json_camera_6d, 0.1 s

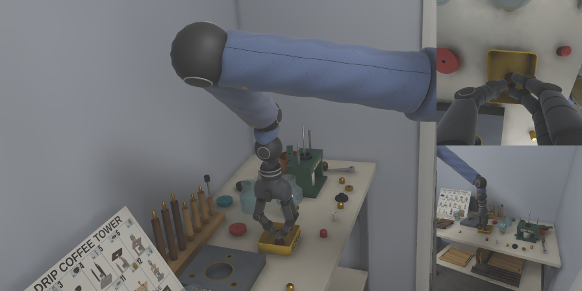R 173 248 1442, 14 92 37, 91 3 -41, 4, tips 0 -15 176, 15 14 178, -15 8 177. Base. Camera 1620, -13 -92 -37
{"arm": {"position": [0.173, 0.248, 1.442], "rotation": [0.393, -0.396, 0.830, 0.909, 0.033, -0.415], "gripper": 0.004, "thumb": [0.000, -0.015, 0.176], "index": [0.015, 0.014, 0.178], "middle": [-0.015, 0.008, 0.177]}, "base": [0.000, 0.000, 0.000]}

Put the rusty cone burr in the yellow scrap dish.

{"arm": {"position": [0.173, 0.247, 1.441], "rotation": [0.393, -0.396, 0.830, 0.909, 0.033, -0.415], "gripper": 0.010, "thumb": [0.000, -0.019, 0.176], "index": [0.015, 0.017, 0.178], "middle": [-0.015, 0.012, 0.177]}, "base": [0.000, 0.000, 0.000]}
